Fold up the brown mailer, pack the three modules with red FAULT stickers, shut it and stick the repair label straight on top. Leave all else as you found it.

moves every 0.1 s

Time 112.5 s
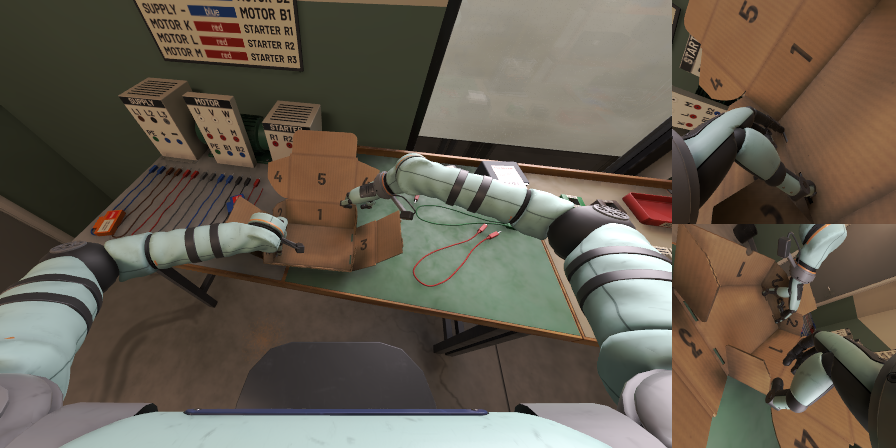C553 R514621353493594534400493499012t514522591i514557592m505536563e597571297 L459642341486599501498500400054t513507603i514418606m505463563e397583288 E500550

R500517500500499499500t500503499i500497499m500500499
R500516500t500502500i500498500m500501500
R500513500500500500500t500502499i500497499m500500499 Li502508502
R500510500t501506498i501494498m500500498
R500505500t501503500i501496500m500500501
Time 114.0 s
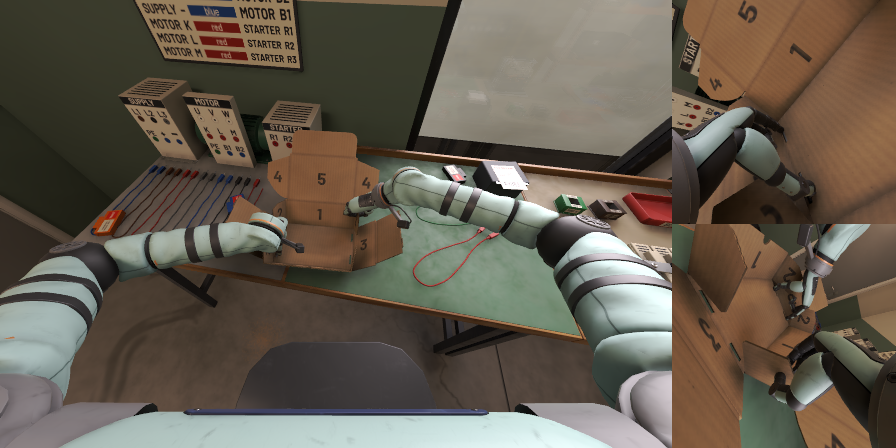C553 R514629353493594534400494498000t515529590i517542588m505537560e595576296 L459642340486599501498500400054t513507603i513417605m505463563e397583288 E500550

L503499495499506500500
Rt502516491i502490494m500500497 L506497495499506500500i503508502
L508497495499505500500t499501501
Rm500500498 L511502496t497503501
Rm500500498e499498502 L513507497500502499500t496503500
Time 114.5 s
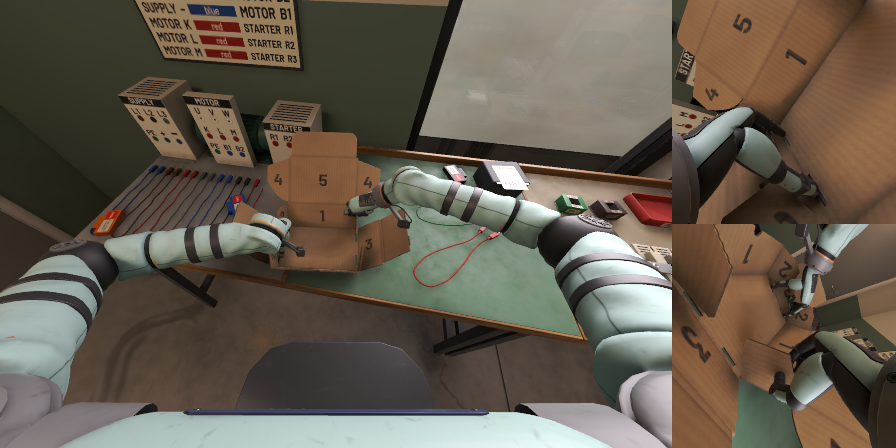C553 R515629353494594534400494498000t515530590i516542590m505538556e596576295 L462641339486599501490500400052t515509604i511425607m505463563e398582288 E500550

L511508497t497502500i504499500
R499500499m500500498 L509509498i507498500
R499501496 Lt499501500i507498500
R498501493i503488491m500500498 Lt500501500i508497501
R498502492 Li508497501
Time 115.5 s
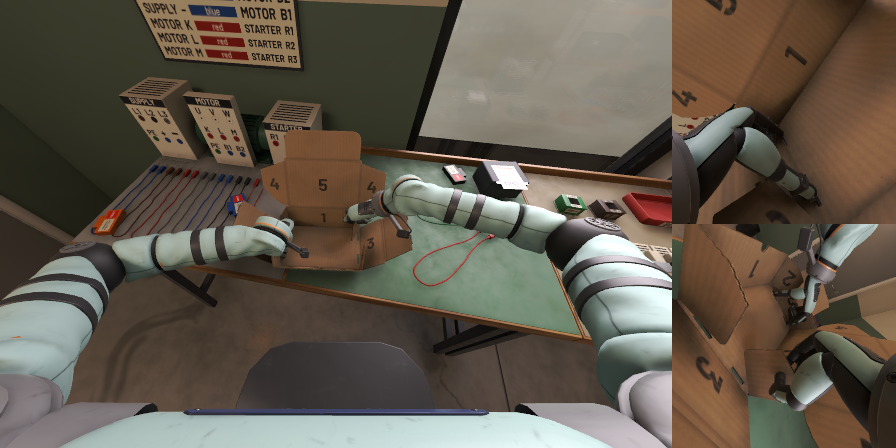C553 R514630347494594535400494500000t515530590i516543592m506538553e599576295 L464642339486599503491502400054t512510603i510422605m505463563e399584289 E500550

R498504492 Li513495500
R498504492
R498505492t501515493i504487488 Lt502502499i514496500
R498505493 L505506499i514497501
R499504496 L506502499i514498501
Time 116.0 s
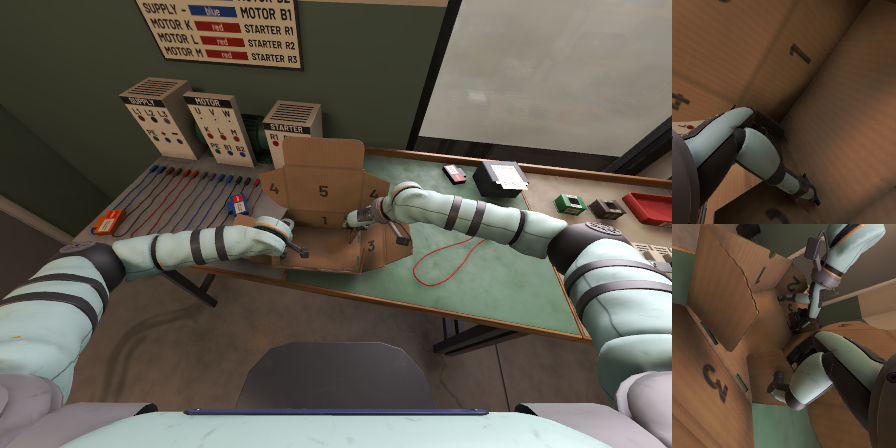C553 R513632343494594535400494500000t517529590i516543591m506538553e600577293 L464642339486599503491502400055t512510603i513421605m505463562e399584289 E500550

L507495499t503503499
L506487499i512500500
Rt497514494 L503478499t500500501i511502500
R500500497 L500471498i496494499
L499467498i490491498e496481507
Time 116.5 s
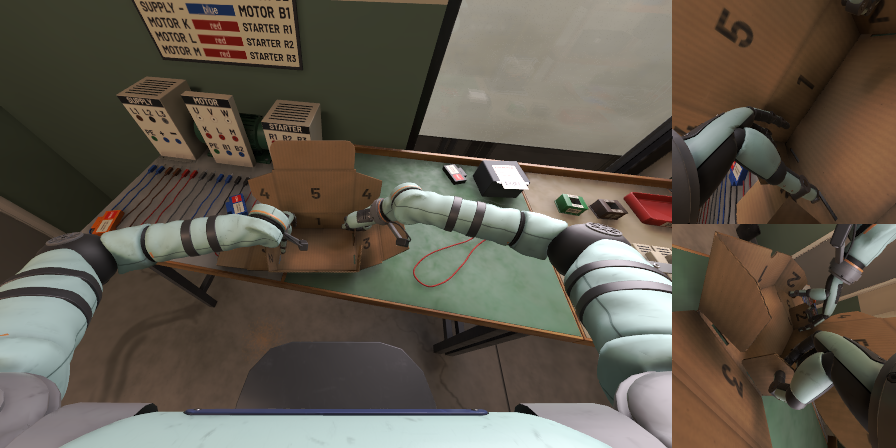C554 R513632342494594534400493500000t516531590i516543590m506538553e599578292 L465632338486599501489499401059t514512603i523417606m505463563e398580289 E500550

L499467498t499499501i489492498
L499469498500500501500i494496499
L498478497499498504500i498497499
L495488494498497509500i497498499
L491494489497494517500i498500499
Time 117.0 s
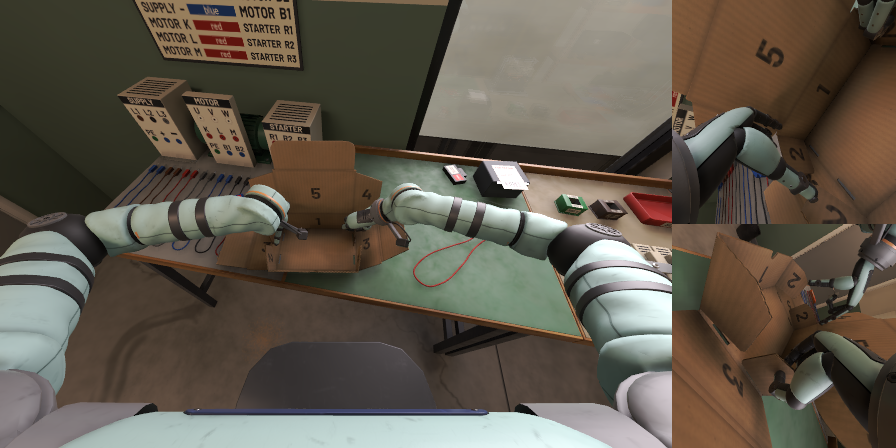C554 R513632342494594534400493499000t516531590i516543590m506538553e599578292 L463620336477597498493497400061t513511603i513411604m505463563e398572293 E500550

Ri503487488 L488497485496491523500i499500500
L488497485497492523500
L490497488497494520500
L495498493498496512500
L498499497
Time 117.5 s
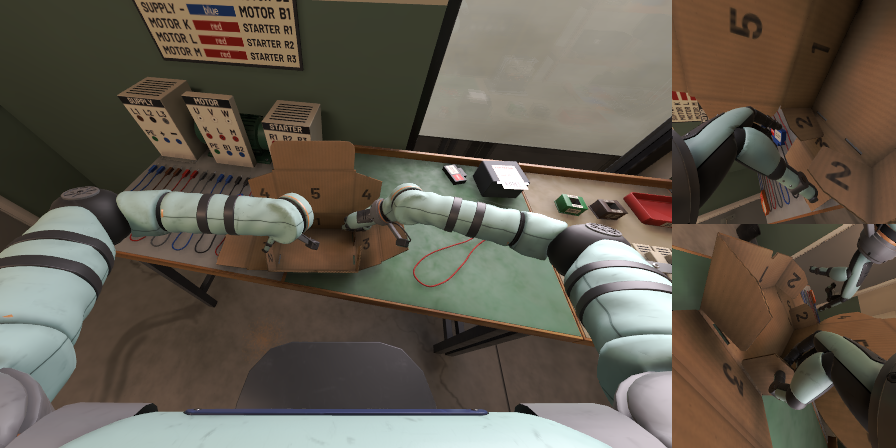C554 R513632342494594534400493499000t516531590i516543590m506538553e599578292 L457619330448585490506492401061t513511603i513411604m505463563e408567301 E500550

hold
hold
hold
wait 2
L500498498
Rt498512495i503486488
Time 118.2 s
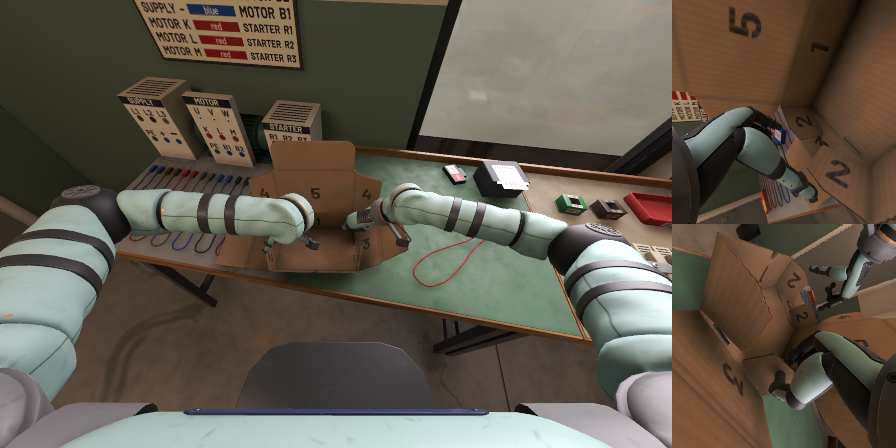C554 R513632342494594534400493500000t516531590i516543590m506538553e599578292 L457619330448585490506492401061t513511603i513411604m505463563e408566302 E500550

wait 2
Li500499500
Lt500505498i501493497m499497509
Lt499513493i503486492m498477529
Lt500518488i504483489m498445533
Lt499516488i504484488m499432519
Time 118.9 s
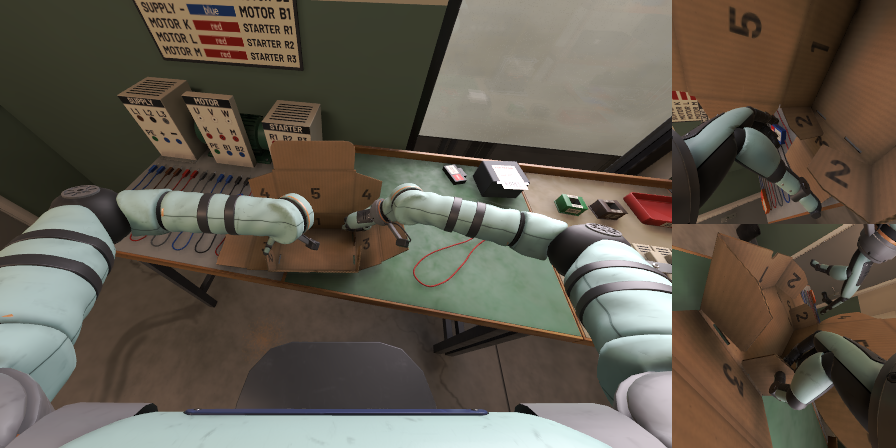C554 R513632342494594534400493500000t515530590i516542590m506538553e599578292 L457619330448585490506492401080t512524596i516398597m503433596e408566302 E500550

Lt499510491i503491492m500447503
Li501494494
Lt501502498m500488495
Lm500494497
L501500498500498500500t501496504i500505504m500502503
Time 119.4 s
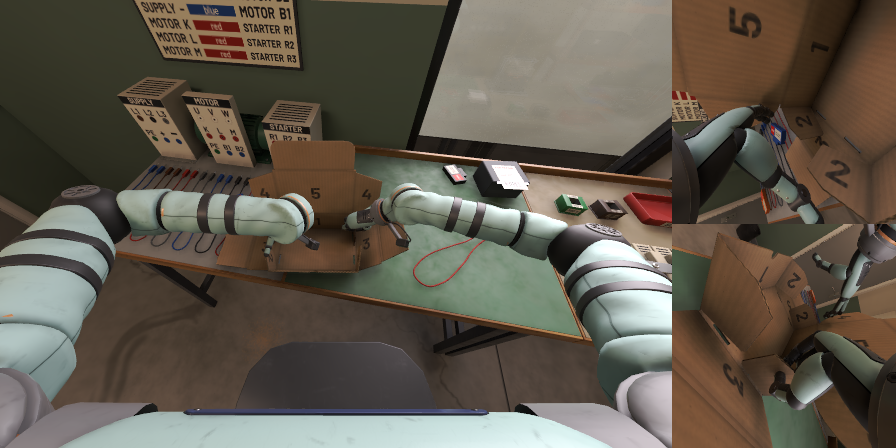C554 R513632342494594534400493500000t515530590i516542590m506538553e599578292 L457619330448585490507492401080t512531589i518390590m503390591e408566302 E500550

L503502496499495500500i500505504e508492506
L504504495497494500500t500491507i500508506e511490508
L503504496497494500500t500497503m500505504e509492506
Ri503486487 L502504497496496499500i500504503m500505503e506497503
L501505499495498499500t500501500i500503503m500505503e503500501
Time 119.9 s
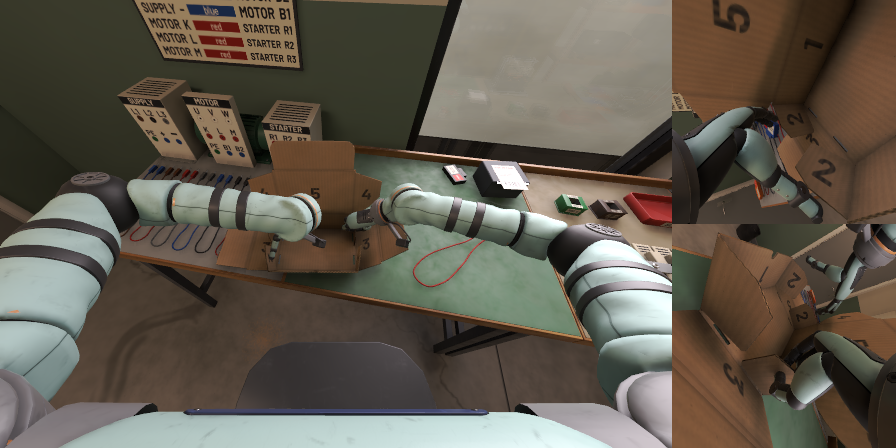C554 R513632342494594534400493500000t515530590i516542590m506538553e599578292 L458622328450584480516486402080t513525595i517398596m503398598e412563305 E500550

L500506500495500499500t500498501m500503502e501502500
L499505500496500499500t500497502
L500504499t500498501i502503501
L503502498t500494503i501506502m500503501
L505502498t500499501i501500500m502500501
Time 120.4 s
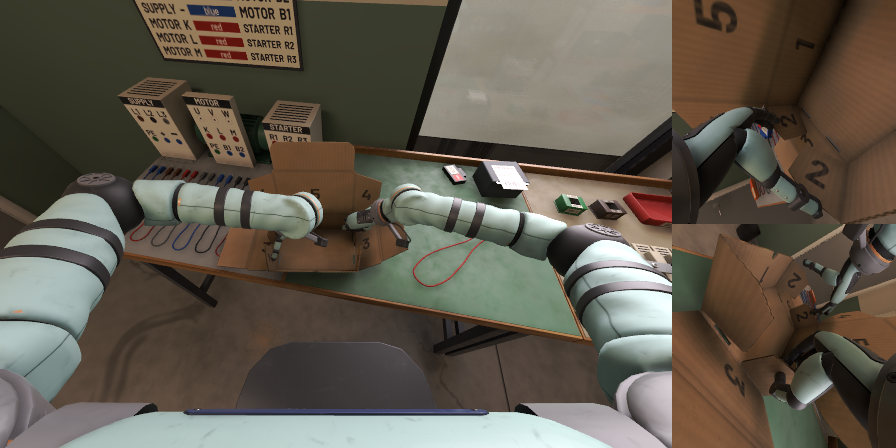C553 R513632342494594534400493500000t515530591i517542590m506538553e599578292 L460624328450583477516482403080t513521597i518403599m500400599e413563305 E500550

L506502497i500498499m503500500
Rt499506498i501492494 L505502497
Rt500501500i500499500 L504502498m504499500
R500499500500498500500t500499500i500501500 L503502498m507499501
R501499500500496500500t500498500i500502500 L502502498
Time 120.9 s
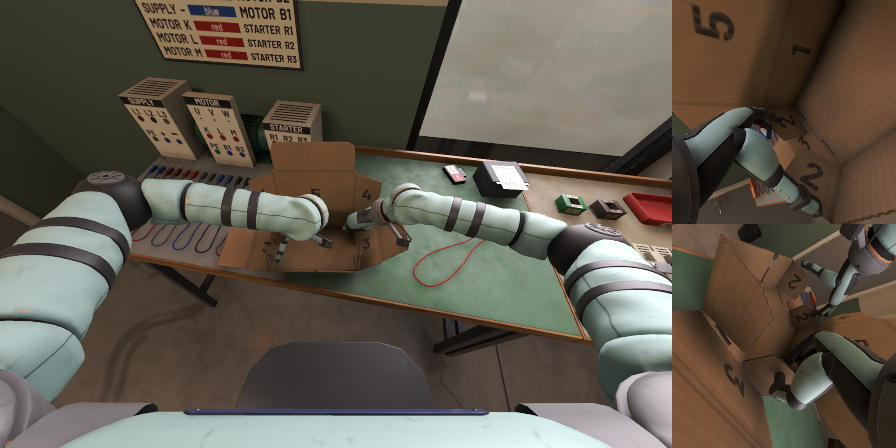C553 R513632342493594534400493497000t515529591i517543591m506538553e599578292 L462625328450584477517483403080t513521598i518400598m498400598e416563306 E500550

R502499500500494500500t500499500i500501500 L501502498m509499501
R503499500500493500500t500499500i500501500 Lm510499501
R504494501500494500500t500495500i499506500m500500501
R503486501500495500500t499494500i498512500m500499504 Lm511500501
R503479500500496500500t500496500m500499505 Lm512500501
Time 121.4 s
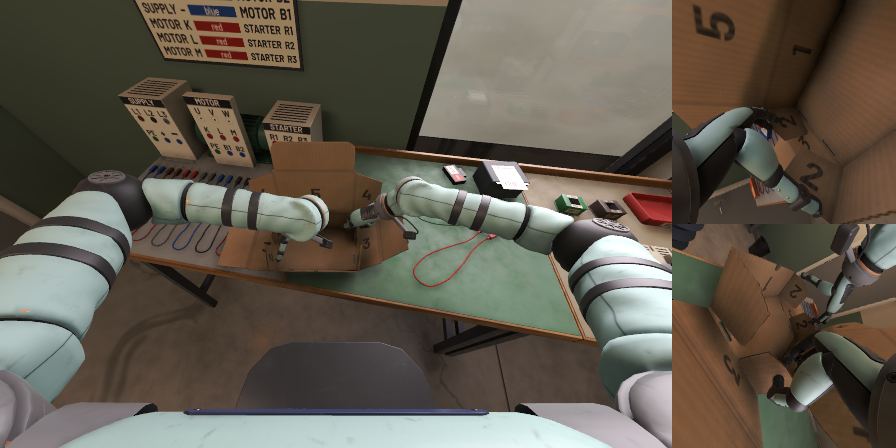C553 R514629343489594533401493487007t515525591i516551591m506537555e600575293 L462625328450584477517484403080t513522598i518400598m499400599e416563307 E500550

R502475499500496500500t499495500i498509500m500500505
R501478493498500500500t500498500i499504501m500500505
R500485483495505500500m500500504 Lm511499500
R499491472490510500500i500500501m500500503 Lm512499500
R498493461486514500500m500500502
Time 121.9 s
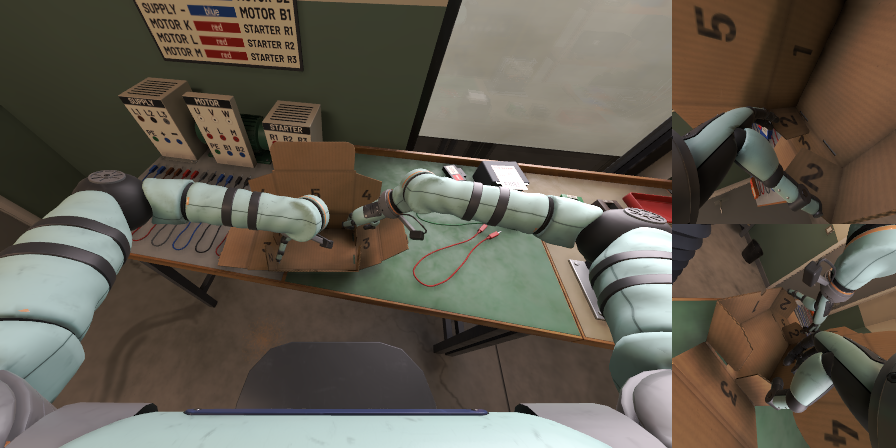C553 R515620333492597524400492496013t514522591i514557592m506537561e604569293 L462625328450584478517484403080t513522598i518400598m501401599e416563307 E500550

R498494458486515500500 Lm512498500
R499496464488514500500 Lm513498500
R500498475491510500500
R499498489 Lm513498500
R499499498
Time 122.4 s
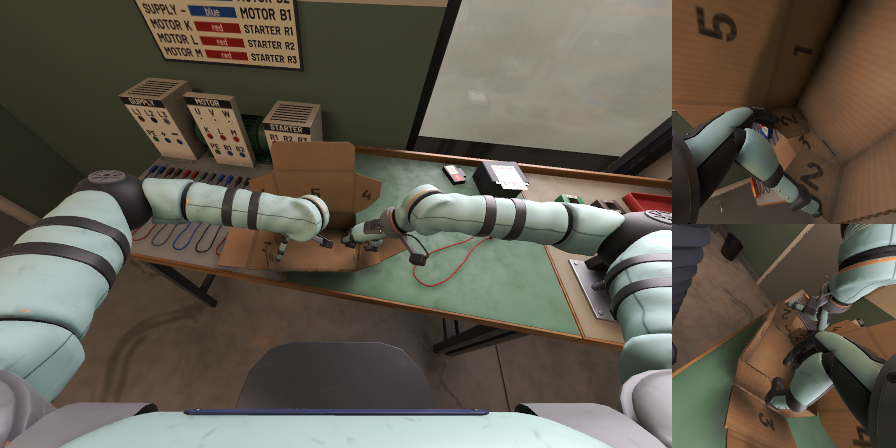C553 R514619319495599510401493515013t514522591i514557592m506537562e608567290 L462624328450584478517485403080t513521598i518400598m502401599e416563307 E500550

Lm513498500
hold
R500504500t500501500i500499500
R500512501 Lm514497500
R500517501t500501499i500498499
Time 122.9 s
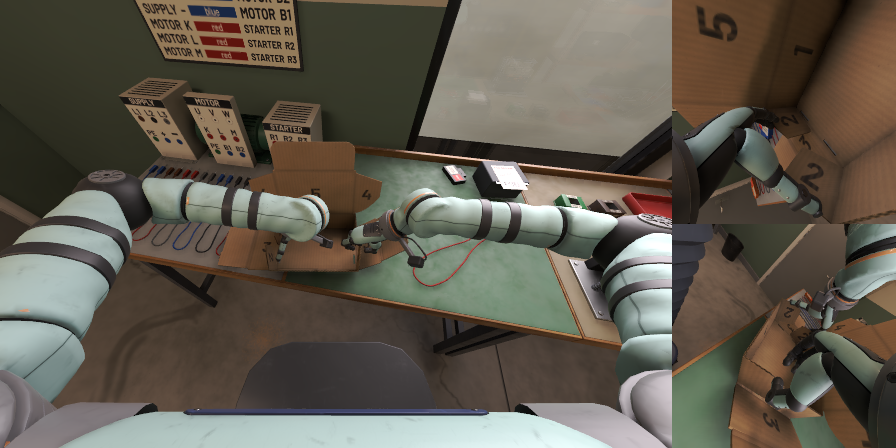C553 R514623319495599510401493515012t514522591i514556592m506537562e608569290 L462624329450584478517485403080t513521598i518400598m503401599e417563307 E500550

R500517501500499500500t500504498i500496498m500500499
R500515500t500504500i500496500m500500501
R500511500t500504499i500496499m500500499
R500507500t500499501i500500501m500500501 L501504498496502499500m514496499
Rt500502501i500497501
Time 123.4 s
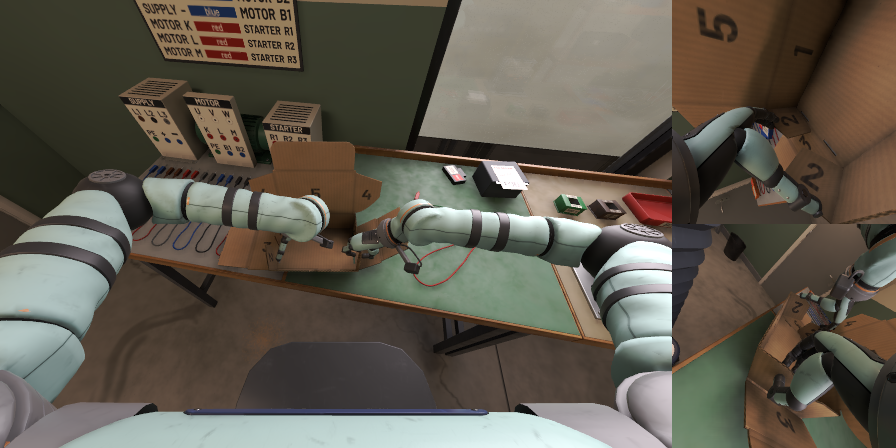C553 R514629319495599510401493514006t515526590i515552591m506537562e607573289 L462624329450584479517485403080t513521598i518400598m503401599e417563307 E500550

R500500501t500502501
Rt500502500i500499500
Rt501505497i501495497m500500499 Lm514496499
Rt501510495i502490495m500500497
Rt501510495i502490495 Lm514495498
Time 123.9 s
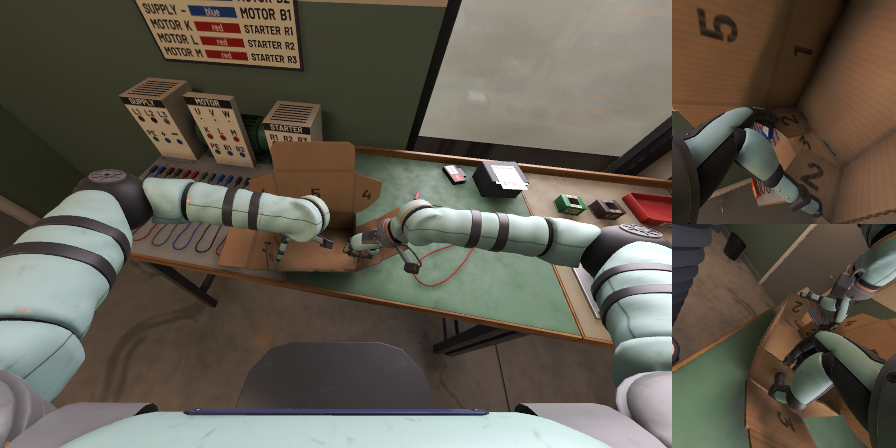C553 R515630319495599510401493514000t515529590i516545589m506537561e607573289 L462624329450584479517485403080t513521598i518400598m503401600e417563307 E500550

Rt501512494i502490495
Ri501495497m500500497 Lm515495498
Rt501510495i501497499 L500504499
Rt501514493i501494497
R499499502i501493496m500500497
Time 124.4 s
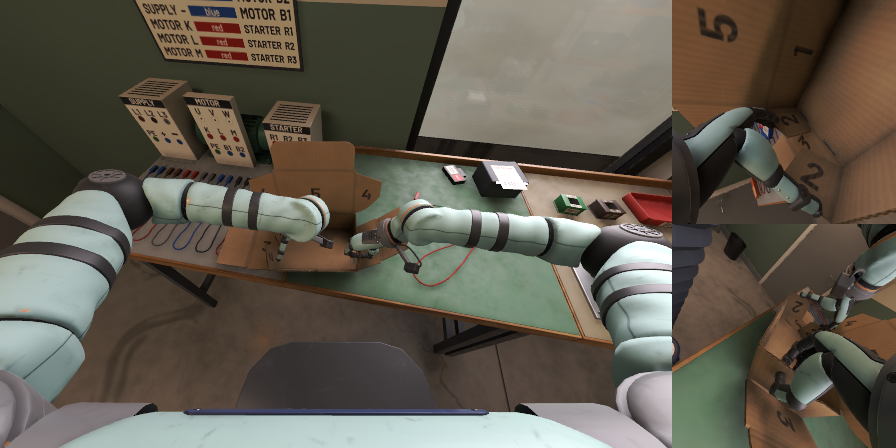C553 R514630320495599510401493514000t515530590i517543588m505539560e607573289 L462624329450584479517485403080t513521598i518400598m504400599e417563307 E500550

R498501505500498500500t502515491i501491495
R497502508500497500500t502516491 Lm514495498
R497503510500496501500m500500498
R496504510500495501500m500500498
R496505510i502491494m500500498
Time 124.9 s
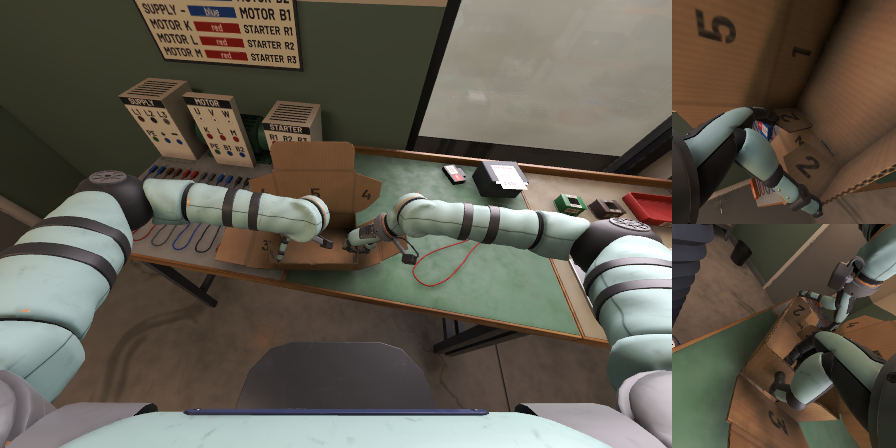C553 R513631324494599509401493507000t515530591i516542589m505540557e604573292 L462625328450584478516485403080t513521598i520399597m508398599e416563307 E500550

R498506510500499500500 Lm511497498
R499505508500499500500 Li497501501m510498498
R499504505 L497503499i496502501
R500503503m500499499 L497504499499500500500m508498499
L497507498504500501500i495503501
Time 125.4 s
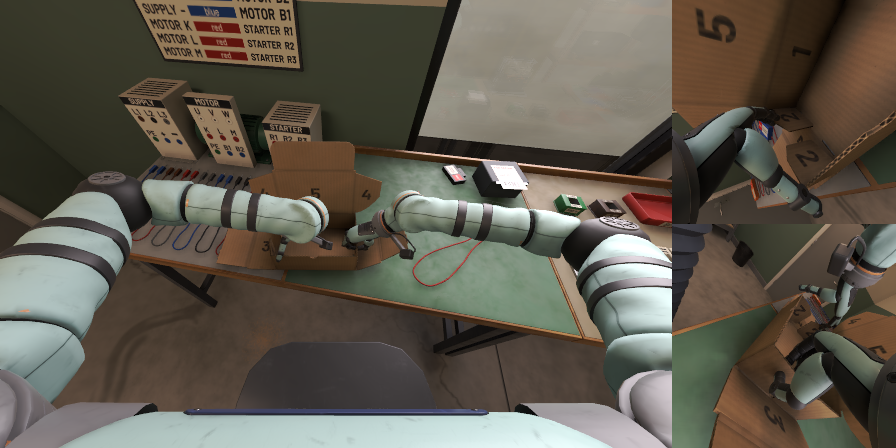C553 R513633327493599509400493506000t516531591i516543589m505540555e602574293 L462625328450584481516487402080t513522598i521399597m508398599e416563307 E500550

L498509498508500501500i494503501m507499499
L499510497509500502500m506499499
Rt500508496i501495497 L499508497507500501500i493503501m505500499
Rt500499500i500499500 Li493504502m505500500
R500500500500501500500i500501500 L498503499m505501500
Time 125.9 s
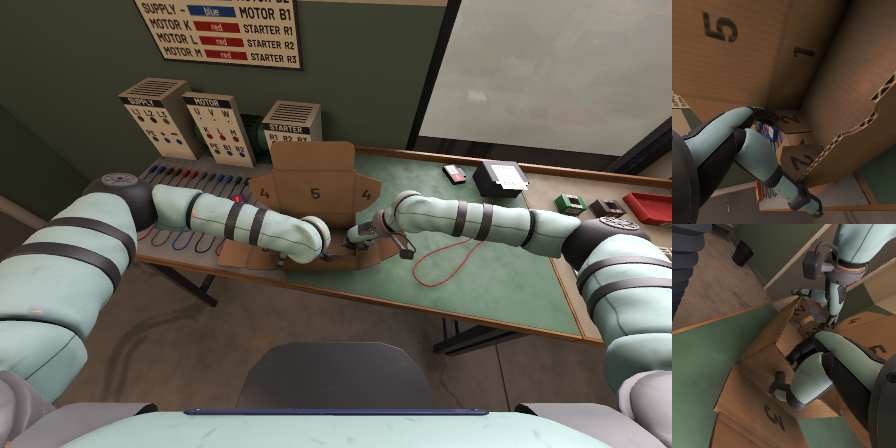C553 R513633327493599509400493506000t515530590i516543590m505539555e602574292 L462628328448585493516502401080t513522598i519399597m506397598e418564307 E500550

R500499499t500498500i500502500 Lm504501501
R500494498500502500500t500499500i500501500 Li494504502m504502501
R501487498t500499500i500501500m500501500 Li494505502
R501479498500502500500t500495500i499506500m500500501 Lt500499500
R501473498500502500500t499492500i498511501m500500502 Lm505503501
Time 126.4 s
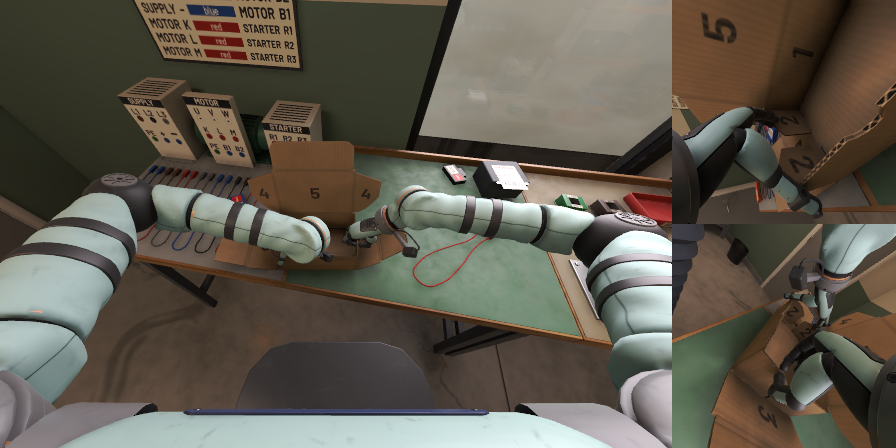C553 R514626326494599509401493510004t515527590i516547590m505540555e604571292 L462628328448585493515501401080t513522597i517400598m504398598e418565306 E500550

R509474499t500496500i499507501m500497504
R522479502500499502500t499493500i499510501m500499503 Lm505503501
R537484505499497505500t499496500i499506501m500498505 Li496505501m505503501
R551487507498495506500t499493500i499509501 Lm505504501
R556490508498495506500t499496500i499504501m500499503
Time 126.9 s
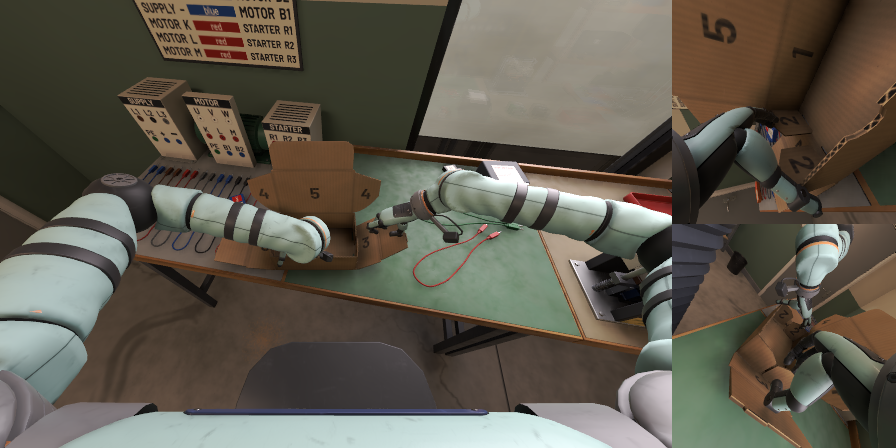C554 R532617328486599507401486506018t514518590i514560591m505537561e615563283 L462628328448585493515501401080t513521597i517400597m503399598e418565306 E500550

R552492507498496506500t499494500i499507500 Lt500499500i496505502
R548494507498497505500t499496500m500500501
R545495506497497504500t498494500i499506500 Li497505502m506504502
R540496505496498504500t499497500 Lt501499500
R532497505497499503500t500495501i500505501
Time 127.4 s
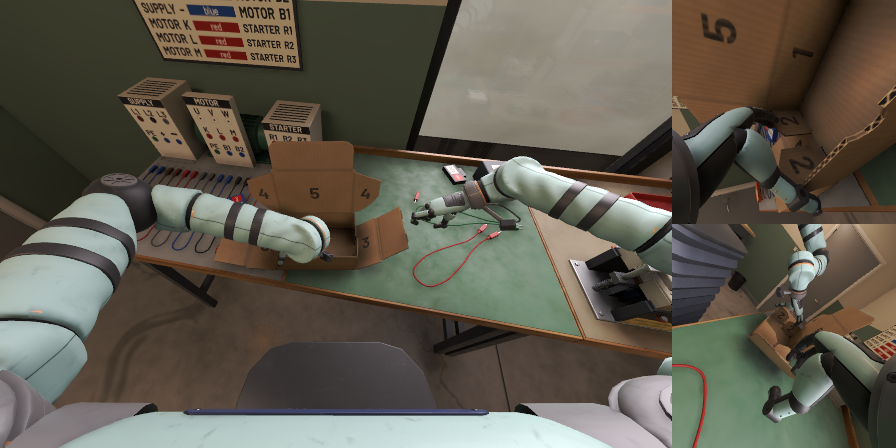C554 R557614332476597502403476502028t512512591i513567592m505537562e624562272 L462628328448585493516501401080t513520597i517400598m503399599e417565306 E500550

R521498503498499502500 Lt502500500
R508498500t500497501i500503501
R501498499 Li498505502
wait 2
Lt501501500m506505502
R498499499
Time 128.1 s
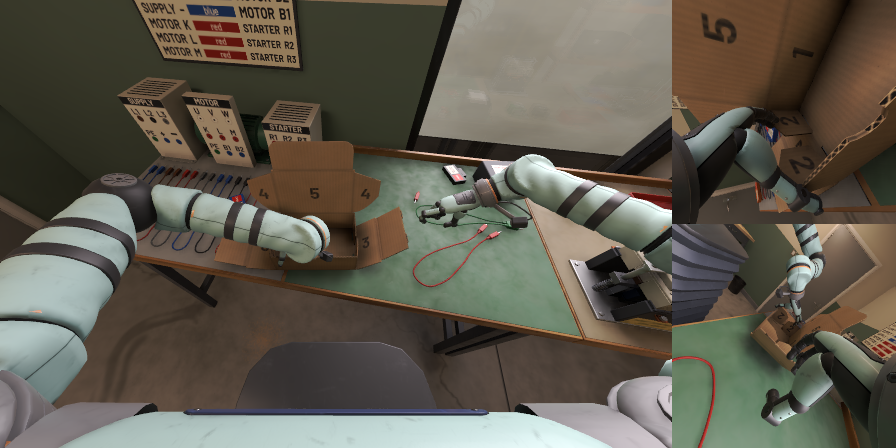C553 R561614332475597500403475501033t513509592i513570593m505537562e624562270 L462628328448585493516501401080t514521597i517401598m503399599e418565306 E500550

hold
R498498498 Lt499500501
hold
Lt498499501i498504503
Lt499499500
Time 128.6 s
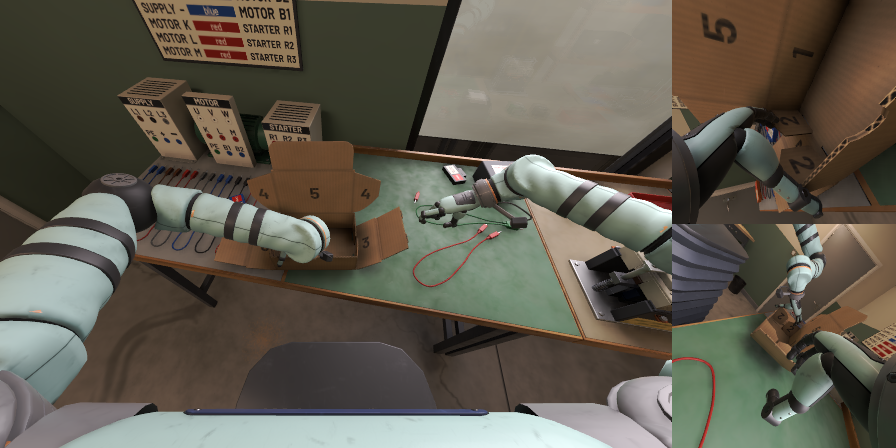C553 R561614332475597500403475501033t513509592i513570593m505537562e624562270 L462628328448585493516501401080t513522598i517401598m503399599e418565306 E500550

Lt499499500
Rt500498503i500503504m500500504
Rt502494509i501509510m499501518 Lt500499500i498504501m506506502
Rt502487511i503515511m498519535
Rt499484509i504513508m498546538 Lt501500500i498503500
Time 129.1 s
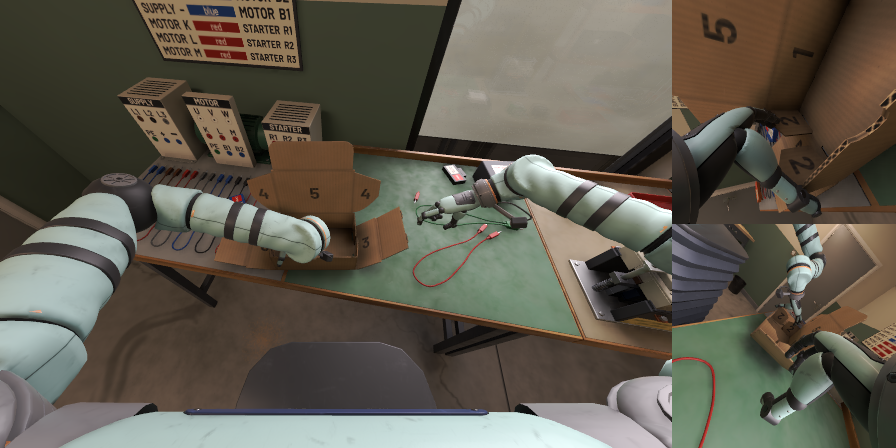C553 R561614332475597500403475501044t514503600i514580602m504538579e624562270 L462628328448585493516501401080t512521597i518402599m503399599e418565306 E500550

Rt499487504i504509502m499546526
Rm500537509 Li498502500
Rm500518501
Lt501500500
R499500500t500502501i500498501m500501500 L499501497499500500500i498502501
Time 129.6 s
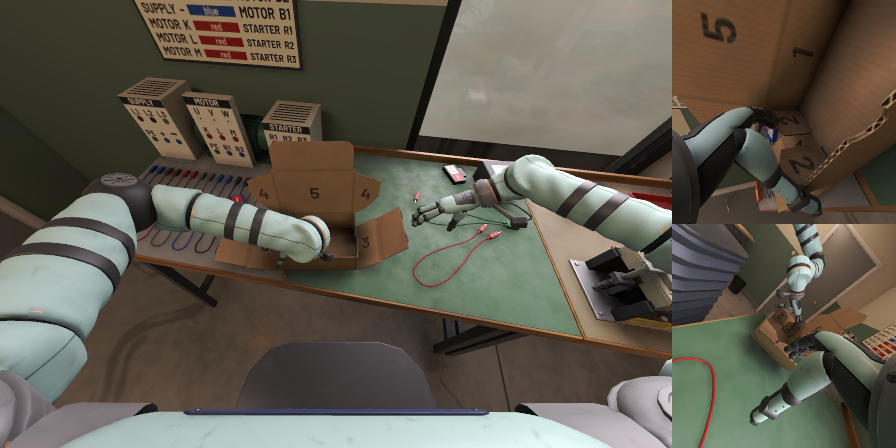C554 R561614332475597500403475501081t513490603i517589604m503588606e624562270 L462628328448585493516501401080t512521597i518402598m504400599e418565306 E500550

R498506501 Li498501501
R497513502500499499500i500496501
R496515503t500503501i500496501 L499501498
R495514502t500511502i500491502m500497500e494507507 Lm505506501
R494512500t500503501i500498501m500499500
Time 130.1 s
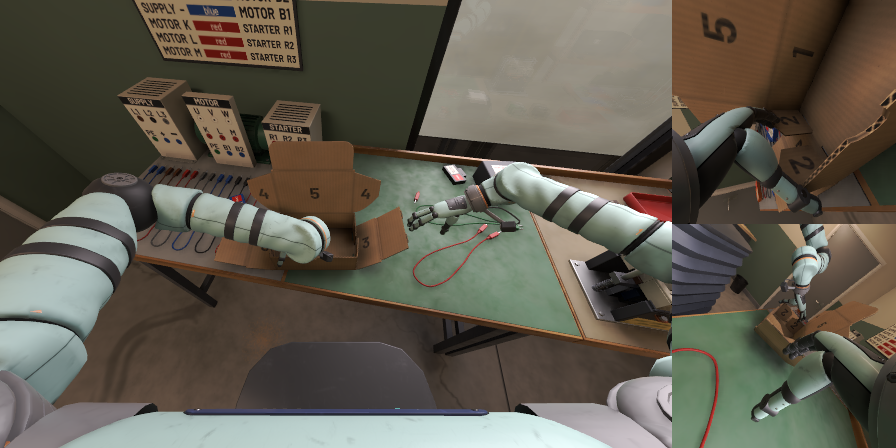C553 R560621334476597500403476500078t513494605i517583606m503587605e622566273 L462628328448585493516501401080t513521597i518401599m504400599e418564306 E500550

R493507500t500510502i500494501m500496500 Li497500500
R487497499t500496499i500504499m500499500
R480486499
R472477500 Li497500499m505506502
R466473499
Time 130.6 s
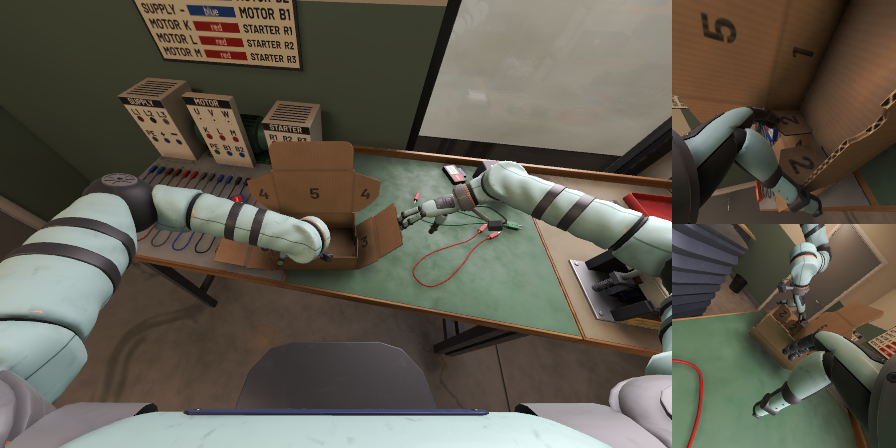C553 R551618334476597500403476500077t513495605i517584606m503584605e620565276 L461628328448585493516501401080t513521597i518401599m504400599e418565306 E500550

R464477499t500499500
R467484499
R480491499 Li497500500
Rm500501500
R499498499 Li497499500
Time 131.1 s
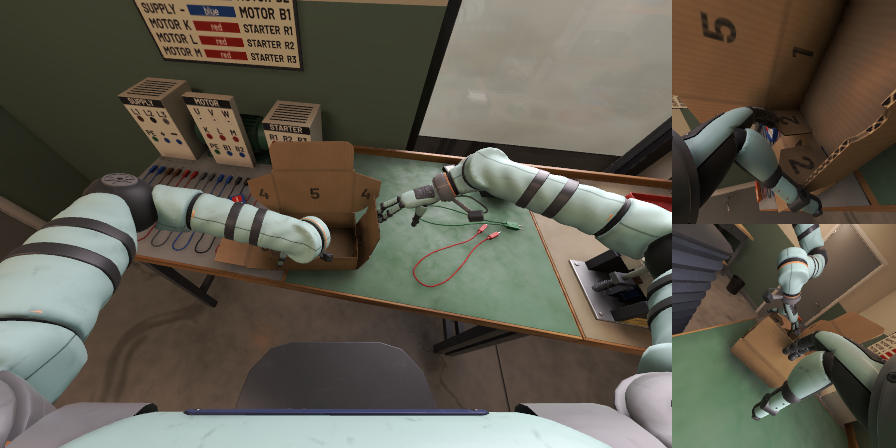C553 R539611334476597500403476500078t513494605i517585605m503584605e617564281 L462628328448585493516501401080t513521597i518401598m504400599e418564306 E500550

Lm505506503
R497499499500500501500
R485500499500500503500e494503507
R473501500500500505500 Li497499499
R467502500500500507500 Lm504506502
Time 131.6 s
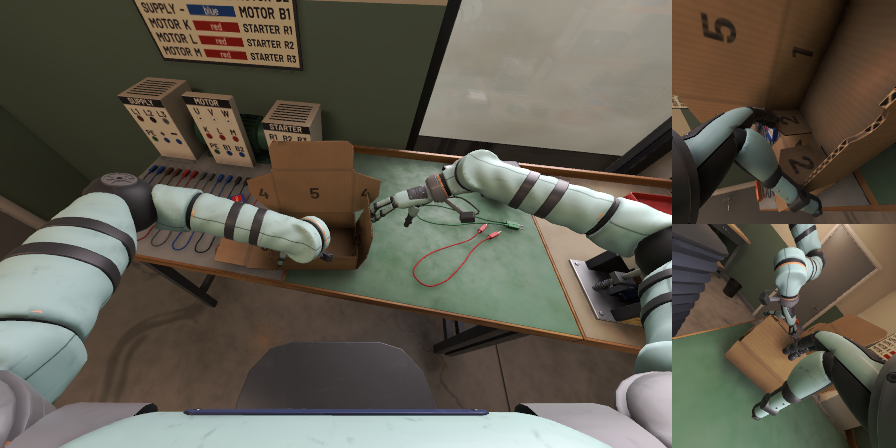C554 R533611334472596500404472500078t513494605i517585605m503584605e615565283 L462628328448585493516501401080t513521597i518401598m504399599e418564307 E500550

R466502499501500509500
R468506499501500513500 Lm504506502
R471511499500500517500 Li497499499
R476514499500500516500
R480514499500500512500 Lm505506502
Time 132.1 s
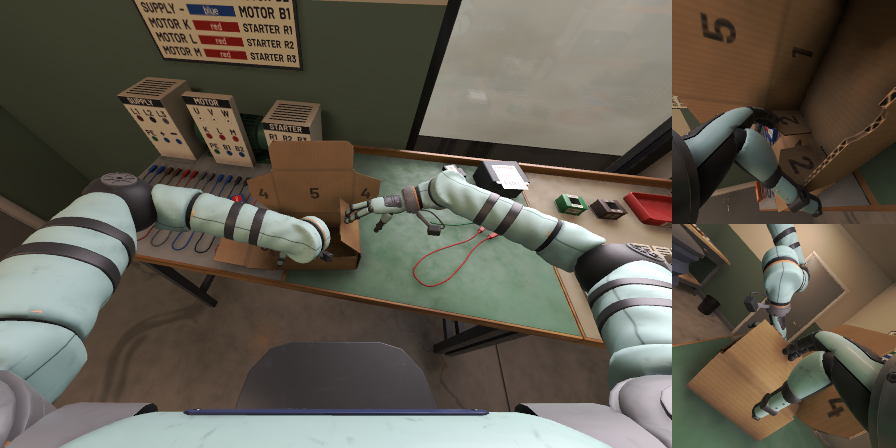C554 R516616334449586500414449500077t513494605i517584606m503583605e607581284 L462628328448585493516501401080t513521597i518400598m503400599e418564306 E500550

R483515499500500508500
R486515499500500504500t500502500i500498500m500499500
R488512499500500496500t500503501 Lm505506501
R489509499500500489500t500512502i500493501m500495500 Lt500501500
R491507501501501485500t500524501i500485502m500491500e496478519
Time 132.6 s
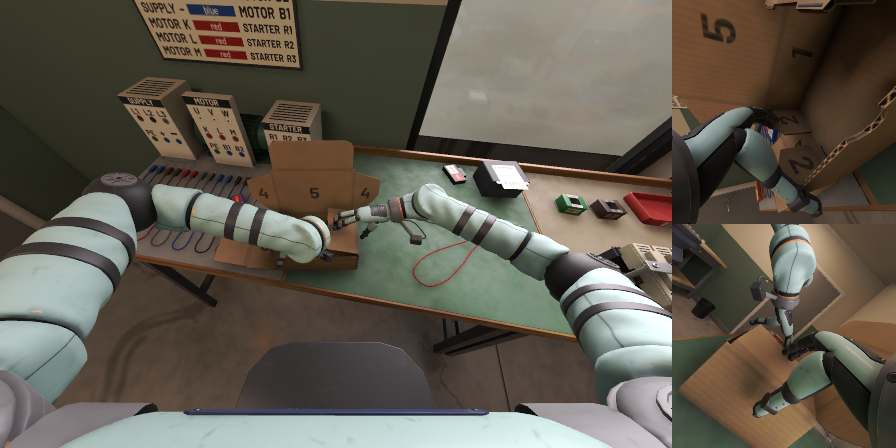C554 R509623334449586499414449500072t513498605i517582606m503583605e601587285 L462628328448585493516501401080t513521597i518400597m503401599e418564306 E500550

R492506503503501484500t501527500i500483502m500490500e495475520
R494505505504500487500t501524498i500484501m500492500e493481517 Lt501500500
R495506505505500490500t501514499i500491500 Li497500500m504504501
R497510503506501491500t500506499i500497499m500499500 Lt502499500
R499514500507501492500t499499499i500502499m500502500 Li498502501m504502501
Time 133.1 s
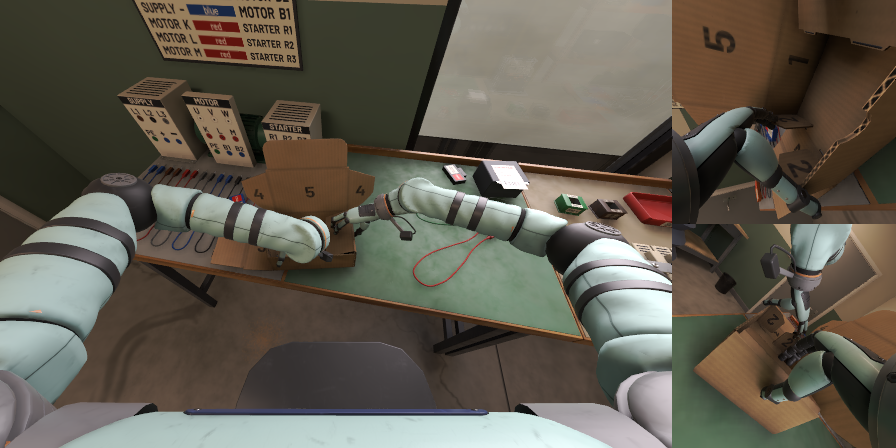C553 R507628337470595507405470498045t514514606i518569607m503573605e598577293 L461628328448585492516501401080t512522597i517398597m504402599e418564307 E500550

R500515499507500492500t499501499i500499499m500499500 Lt502499500i498503502
R500512499505500492500t499498499i500500499 Lm504501501
R501508499504501492500t500503499i500494499m500493500 Lt502500500i498503502
R502507498504502492500t500503499i500494499 Li498503502m504500501
R502505499503502493500t500504499i500494499m500494499 Li498504502m504499500
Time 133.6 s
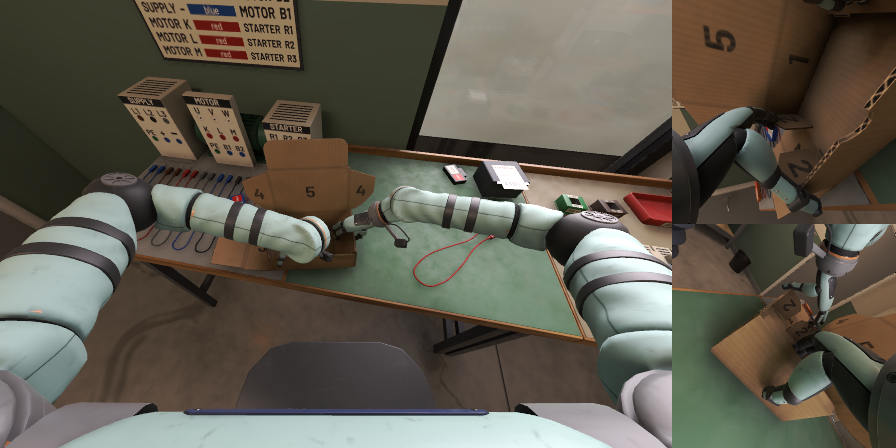C554 R509634337482597516402483497043t513514605i518569606m503570605e598574295 L462628328448585493516501401080t513521597i517399597m504402600e418564306 E500550

R502504500503501493500t500505499i500494499m500495499
R502504499502501493500i500495500m500496500 Lm504499500
R502503499502501494500t500504499i500495500m500496500e495491506
R502503500501501494500t500505499i500495500m500496500 Li499505501m504498499
R503502500501501495500t500506499i500494499m500496499
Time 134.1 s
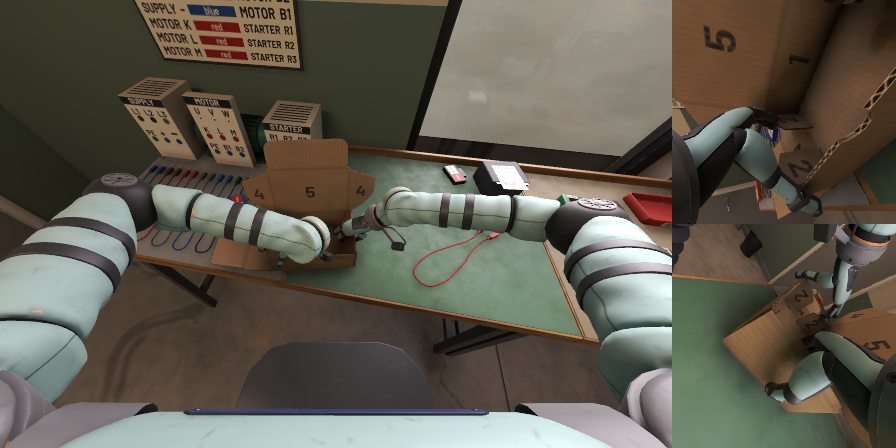C553 R510637337496598521400496499029t513521603i518562605m504562605e595569298 L462628328448585493516501401080t513521597i517399598m504402600e418565306 E500550

R503502499500501497500t500507499i500493499m500496499 Li499505502m504497499
R503501499500501498500t500506499i500494499m500496500 Lm504497499
R504500499t500506499i500493499m500495500
R504500499t501506499i500493499m500495500 Lm504497499
R504499500500499501500t501507498i500492498m500495499 Lm504496499
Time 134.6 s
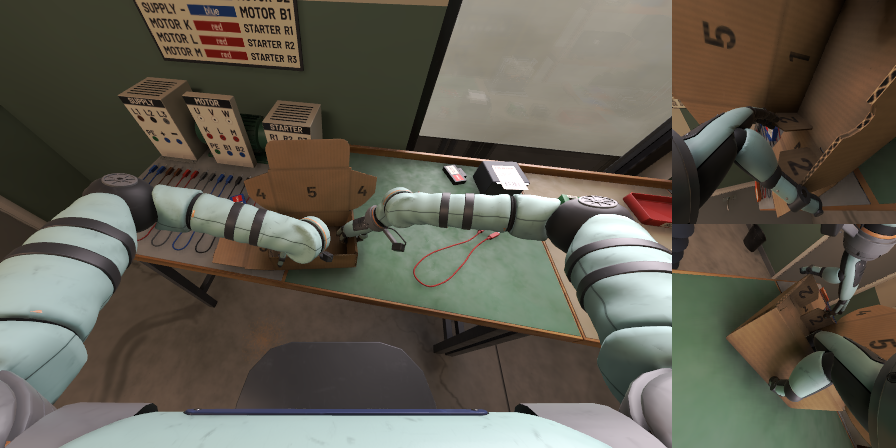C553 R512638337500598521400500501016t513528602i518557604m503558605e596569298 L462628328448585492516501401080t514521597i518400597m504401600e418565306 E500550

R505499500t501508498i500491498m500495499
R504499499500500502500t501508498i499490498m500494499 Li498505502
R503498499500500502500t500509498i499490498 Lt499500500
R502498499500499503500t501510497i499489497m500493498 Lm504497498
R501498499500499504500t501512496i500488497m500493498 Li498505502
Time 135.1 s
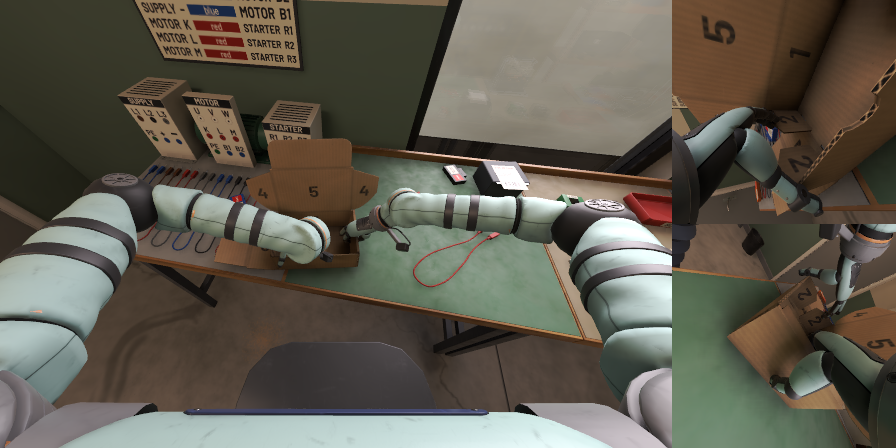C554 R513638337497598521400497499012t513531602i517555605m503555605e598570297 L462628327448585493516501401080t514521597i518400598m504400600e418565306 E500550

Rt501513495i500487496m500492497
R500498499500500501500t501515495i500487496
Rt502516493i499486495m501492497 Li497505503
Rt502517493i499486495m501491497
Rt502518492i499485494
